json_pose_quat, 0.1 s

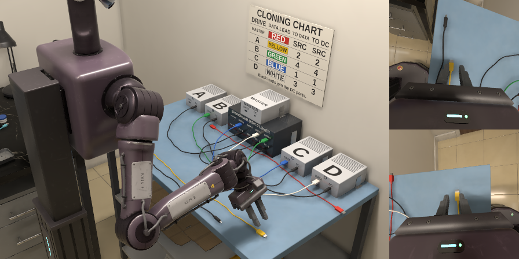R 366 -393 61, 21 -42 -88, -98 -6 -20, 24. L 333 276 61, 16 42 -89, 98 5 20, 24. Base. Camera -398 -1091 995, 51 69 -52, 80 -60 -1
{"right": {"position": [0.366, -0.393, 0.061], "rotation": [0.080, 0.690, -0.682, 0.228], "gripper": 0.024}, "left": {"position": [0.333, 0.276, 0.061], "rotation": [0.086, -0.656, -0.718, -0.215], "gripper": 0.024}, "base": [0.000, 0.000, 0.000]}

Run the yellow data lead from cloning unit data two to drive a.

{}
